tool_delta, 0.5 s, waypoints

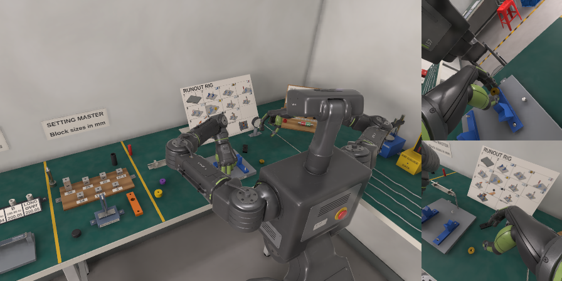R 277 731 1142, -36 91 -21, -62 -6 78, 44, tips 15 17 124, 24 76 126, 6 76 125, -10 40 66, -21 39 60. L 70 829 951, 1 100 -1, -35 1 94, 16, tips 16 -30 124, 25 -61 126, 6 -61 125, -10 -43 56, -22 -42 51. Base. Camera 882, 1 57 82, 100 -2 0

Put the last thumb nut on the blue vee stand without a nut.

R484466554517466448501t500500500i500500500m500500500r500500499l499500500 L499501499499501500485t498488496i498510497m500507497r500500500l500500500 B500500500
